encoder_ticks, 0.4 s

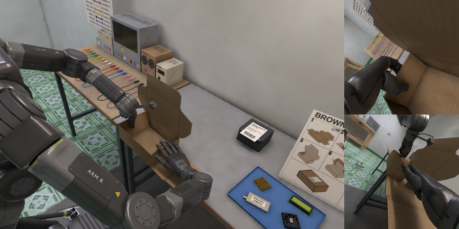R joints 26 47 -45 62 137 -65 -110, 428 -249 798, 14 52 -84, 18 82 54, 29, tips 55 104 75, 27 143 97, 5 153 103, -18 145 98, -40 123 85. L joints 68 1 -100 79 42 -109 138, 448 23 857, 5 7 -100, -54 -83 -8, 29, tips 16 -22 125, 23 -74 125, 6 -59 125, -10 -41 63, -21 -40 57. Torso joints 364. Base. Camera -13 -678 1555, 57 55 -61, 72 -69 6
2345,2579,1540,2749,3606,1306,791,29,55,104,75,27,143,97,5,153,103,-18,145,98,-40,123,85,2823,2064,911,2952,2530,812,3619,29,16,-22,125,23,-74,125,6,-59,125,-10,-41,63,-21,-40,57,364,0,0,2048

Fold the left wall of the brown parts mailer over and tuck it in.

2352,2577,1523,2743,3584,1313,807,26,56,104,75,31,136,105,4,153,103,-19,144,99,-41,114,93,2813,2107,933,2993,2521,858,3633,9,16,-36,122,23,-69,124,6,-52,122,-10,-41,63,-21,-40,56,364,0,0,2048
